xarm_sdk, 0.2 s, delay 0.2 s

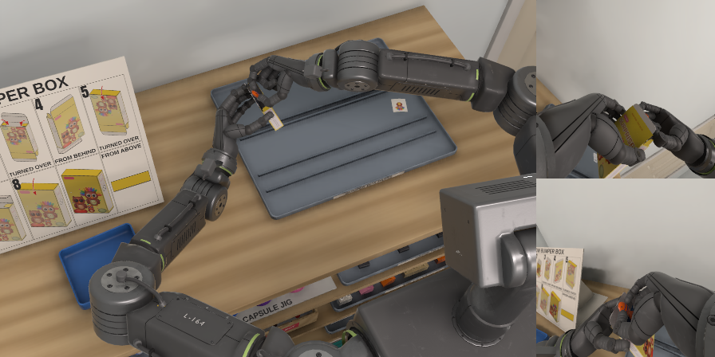R 599 69 208, -5 73 -68, 100 9 2, 6, tips 15 26 90, 15 53 91, 6 37 57, -8 35 51, -18 34 47. L 601 60 184, 5 -93 36, -100 -7 -4, 55, tips 14 -6 104, 17 -74 106, 3 -74 105, -11 -73 102, -23 -71 92. Base. Camera -112 394 1182, 47 -24 -85, -40 -91 3
right.set_servo_cartesian([599.4, 69.1, 207.9, 178.7, -47.4, 95.9])
right.set_gripper_position(65)
right.move_thumb(14.7, 25.9, 90.0)
right.move_index(15.5, 52.5, 91.5)
right.move_middle(5.6, 36.8, 57.3)
right.move_ring(-8.3, 34.7, 51.2)
right.move_little(-18.2, 33.9, 46.6)
left.set_servo_cartesian([600.9, 60.2, 183.6, -6.8, -68.5, 100.6])
left.set_gripper_position(585)
left.move_thumb(13.7, -5.9, 104.4)
left.move_index(17.4, -74.0, 105.7)
left.move_middle(3.1, -73.8, 105.4)
left.move_ring(-10.7, -73.3, 102.1)
left.move_little(-23.3, -70.8, 91.8)
base.move(0.0, 0.0, 0.0)

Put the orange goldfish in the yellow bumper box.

right.set_servo_cartesian([599.4, 68.9, 208.2, 178.4, -47.5, 96.1])
right.set_gripper_position(121)
right.move_thumb(14.2, 21.8, 90.1)
right.move_index(14.5, 58.1, 91.4)
right.move_middle(5.6, 36.8, 59.3)
right.move_ring(-8.3, 34.7, 53.2)
right.move_little(-18.2, 33.9, 47.6)
left.set_servo_cartesian([600.8, 59.9, 183.7, -6.9, -68.4, 100.6])
left.set_gripper_position(425)
left.move_thumb(13.3, -28.9, 101.4)
left.move_index(17.0, -62.7, 105.4)
left.move_middle(2.7, -67.1, 104.6)
left.move_ring(-10.2, -69.5, 102.0)
left.move_little(-23.3, -70.7, 91.8)
base.move(0.0, -0.1, 0.0)
